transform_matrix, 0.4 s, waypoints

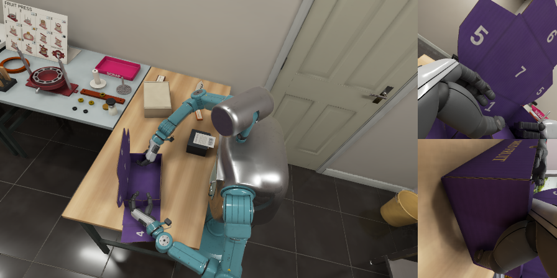R 516 -84 26, 69 5 -72, -12 99 -4, 6, tips 14 34 123, 21 55 123, 4 57 123. L 448 125 83, 15 -99 -6, -98 -14 -14, 29, tips 15 -25 124, 21 -69 125, 4 -70 125. Base. Camera 283 551 1070, -8 -63 -77, -98 -8 16
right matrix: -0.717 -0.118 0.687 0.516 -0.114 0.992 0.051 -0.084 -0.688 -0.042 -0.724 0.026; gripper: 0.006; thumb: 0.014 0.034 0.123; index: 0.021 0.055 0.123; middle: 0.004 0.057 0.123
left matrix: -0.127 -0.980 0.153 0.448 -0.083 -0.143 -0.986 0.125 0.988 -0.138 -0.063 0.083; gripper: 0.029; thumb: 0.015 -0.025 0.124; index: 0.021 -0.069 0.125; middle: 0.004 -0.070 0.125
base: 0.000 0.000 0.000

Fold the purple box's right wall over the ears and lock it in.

right matrix: -0.719 -0.119 0.685 0.520 -0.114 0.992 0.052 -0.084 -0.685 -0.040 -0.727 0.024; gripper: 0.000; thumb: 0.016 0.045 0.120; index: 0.021 0.052 0.123; middle: 0.004 0.055 0.123
left matrix: -0.112 -0.982 0.152 0.449 -0.077 -0.144 -0.987 0.125 0.991 -0.122 -0.060 0.067; gripper: 0.032; thumb: -0.003 -0.022 0.122; index: 0.021 -0.070 0.125; middle: 0.001 -0.069 0.125
